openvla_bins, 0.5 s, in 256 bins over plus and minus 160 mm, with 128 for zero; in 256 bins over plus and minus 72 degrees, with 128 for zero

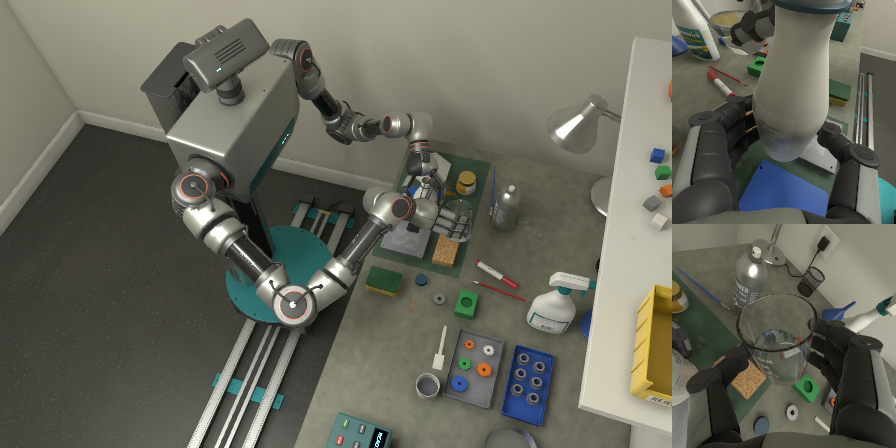R 322 -10 1572, 90 19 40, 30 41 -86, 64, tips 0 -44 145, 23 35 147, 0 37 147, -23 35 147. L 260 -59 1706, 8 99 -13, -99 9 5, 59, tips 0 42 145, 23 -32 146, 0 -35 146, -23 -34 147. Base. Camera 1551, -9 -54 -84

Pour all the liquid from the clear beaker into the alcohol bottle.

77 106 103 107 122 127 100 128 128 128 128 128 128 128 128 128 128 128 128 128 128 128 128 128 128 89 128 128 128 128 128 128 128 128 128 128 128 128 128 128 128
